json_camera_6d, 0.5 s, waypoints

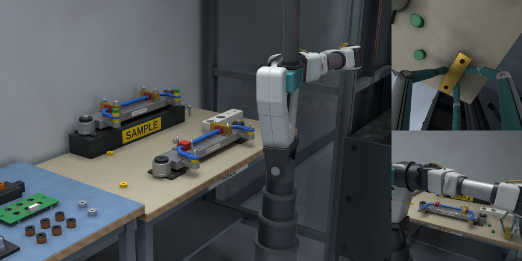R 379 -35 2589, 0 95 32, 62 -25 75, 40, tips 0 -27 200, 23 13 200, -22 13 200. Base. Camera 1648, 0 -95 -32
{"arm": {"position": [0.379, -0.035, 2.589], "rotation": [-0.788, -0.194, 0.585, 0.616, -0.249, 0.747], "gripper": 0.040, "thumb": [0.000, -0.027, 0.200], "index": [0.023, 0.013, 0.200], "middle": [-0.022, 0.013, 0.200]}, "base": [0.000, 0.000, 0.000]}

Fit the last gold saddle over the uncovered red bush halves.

{"arm": {"position": [0.379, -0.034, 2.589], "rotation": [-0.788, -0.194, 0.584, 0.616, -0.250, 0.747], "gripper": 0.017, "thumb": [0.000, -0.016, 0.197], "index": [0.013, 0.002, 0.197], "middle": [-0.013, 0.002, 0.196]}, "base": [0.000, 0.000, 0.000]}
